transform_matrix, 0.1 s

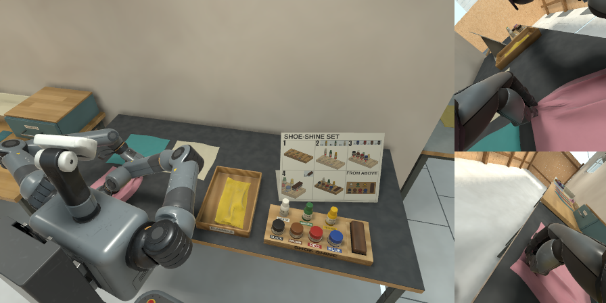R 258 302 15, 0 3 -100, -21 98 3, 0, tips 19 48 117, 25 59 122, 6 57 120, -13 40 61. L 467 287 34, -1 -3 -100, -19 98 -2, 0, tips 17 -33 123, 23 -47 124, 6 -44 123, -14 -43 56. Base. Camera -182 -542 994, 67 35 -66, 44 -90 -3
right matrix: -0.978 -0.210 0.002 0.258 -0.210 0.977 0.034 0.302 -0.009 0.033 -0.999 0.015; gripper: 0.000; thumb: 0.019 0.048 0.117; index: 0.025 0.059 0.122; middle: 0.006 0.057 0.120; ring: -0.013 0.040 0.061
left matrix: -0.982 -0.187 -0.010 0.467 -0.187 0.982 -0.027 0.287 0.014 -0.025 -1.000 0.034; gripper: 0.000; thumb: 0.017 -0.033 0.123; index: 0.023 -0.047 0.124; middle: 0.006 -0.044 0.123; ring: -0.014 -0.043 0.056
base: 0.000 0.000 0.000

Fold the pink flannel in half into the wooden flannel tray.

right matrix: -0.978 -0.210 0.002 0.259 -0.210 0.977 0.035 0.305 -0.009 0.033 -0.999 0.015; gripper: 0.020; thumb: 0.017 0.028 0.123; index: 0.025 0.065 0.124; middle: 0.006 0.065 0.125; ring: -0.013 0.040 0.067
left matrix: -0.982 -0.187 -0.010 0.467 -0.187 0.982 -0.027 0.287 0.015 -0.025 -1.000 0.034; thumb: 0.021 -0.064 0.110; index: 0.022 -0.032 0.117; middle: 0.006 -0.033 0.116; ring: -0.013 -0.043 0.056
